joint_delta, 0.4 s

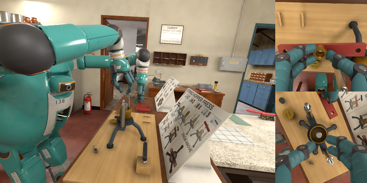R joints 96 51 -55 108 -88 88 -83, 458 -38 265, 20 27 -94, 94 -34 10, 19, tips 0 -18 145, 12 16 146, -12 19 147. L joints 96 41 -64 81 -91 101 -31, 523 95 193, 0 5 -100, -1 -100 -5, 16, tips 0 17 144, 12 -17 147, -12 -15 146. Torso joints 472. Base. Camera 562 -615 395, -8 97 -22, 99 9 7

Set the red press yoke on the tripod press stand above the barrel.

R495656529627515559480506t500497500i500505500m500501500 L644422444419601510543486t500484493i500515494m500512495 B500500500
